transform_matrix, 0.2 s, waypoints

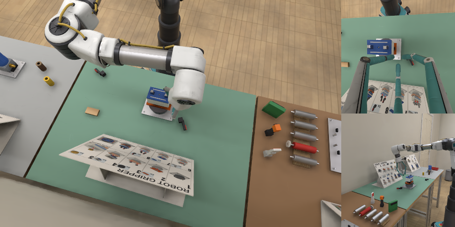R 496 -268 163, -30 10 -95, 92 28 -26, 26, tips 0 -19 200, 17 10 200, -17 10 200. Base. Camera 773 -474 875, -32 22 -92, 51 86 2
matrix: -0.241 0.923 -0.299 0.496 0.954 0.282 0.101 -0.268 0.178 -0.261 -0.949 0.163; gripper: 0.026; thumb: 0.000 -0.019 0.200; index: 0.017 0.010 0.200; middle: -0.017 0.010 0.200
base: 0.000 0.000 0.000

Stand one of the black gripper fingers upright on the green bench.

matrix: -0.595 0.689 -0.413 0.532 0.707 0.694 0.139 -0.255 0.382 -0.209 -0.900 0.130; thumb: 0.000 -0.020 0.200; index: 0.018 0.010 0.200; middle: -0.018 0.010 0.200
